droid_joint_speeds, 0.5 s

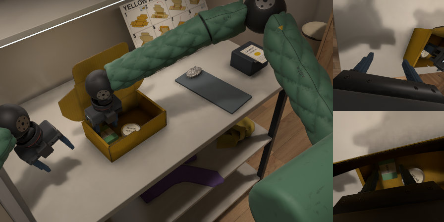R joints 120 14 -117 99 109 -66 67, 755 103 43, 13 2 -99, 15 -99 0, 57. L joints 101 65 -87 117 109 -81 61, 679 284 102, 5 -34 -94, 14 -93 34, 80. Torso joints 440. Camera 2 328 841, 61 -38 -69, -55 -83 -3

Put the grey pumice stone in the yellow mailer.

[0.18, 0.23, -0.04, 0.11, 0.09, -0.12, 0.20, 0.44, 0.00, 0.00, 0.00, 0.00, 0.00, 0.00, 0.00, 0.27, 0.001]
